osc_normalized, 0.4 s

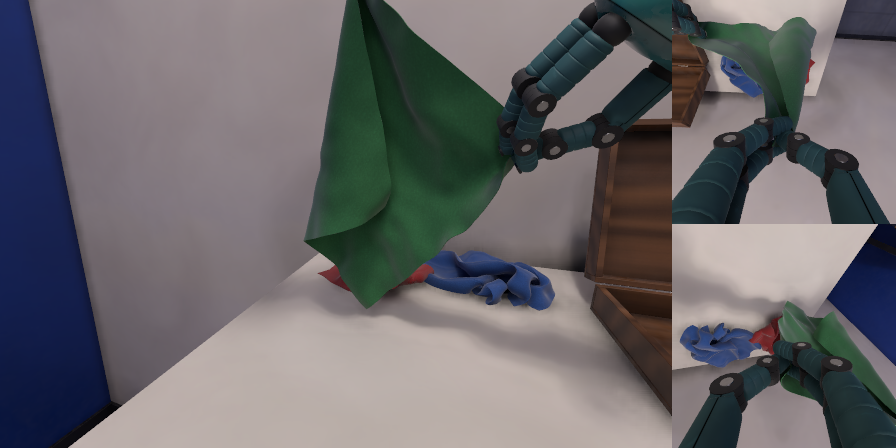R 509 -22 222, 38 56 -74, -43 81 39, 0, tips 0 -2 145, 12 -2 145, -12 6 149. L 540 134 399, 53 -1 -85, 2 100 0, 0, tips 0 -1 143, 12 0 146, -12 -1 147. Base. Head 20 14. Camera 196 32 228, 91 33 -25, 34 -94 0

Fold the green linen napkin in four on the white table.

[-0.041, -0.046, 0.067, -0.130, 0.059, 0.177, 1.00, 0.000, 0.000, 0.000, 0.000, 0.000, 0.000, 0.000, 0.000, 0.000, -0.054, 0.085, -0.052, 0.000, 0.059, 0.007, 1.00, 0.000, 0.000, 0.000, 0.000, 0.000, 0.000, 0.000, 0.000, 0.000, 0.000, 0.000, 0.000, 0.000, 0.000]
